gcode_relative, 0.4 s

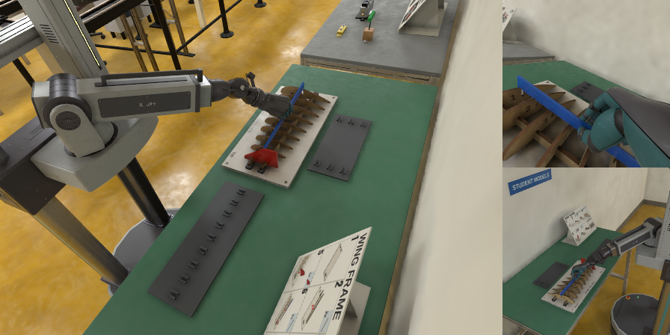R 494 469 55, 10 40 -91, 98 12 16, 1, tips 15 40 121, 23 59 122, 6 54 123, -8 28 64, -17 31 56. Base. Camera 841 -403 794, -36 58 -74, 91 41 -12

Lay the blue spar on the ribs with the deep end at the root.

G91 G1 X0.9 Y-0.1 Z-11.5 A0.6 B0.1 C0.0 S0.0
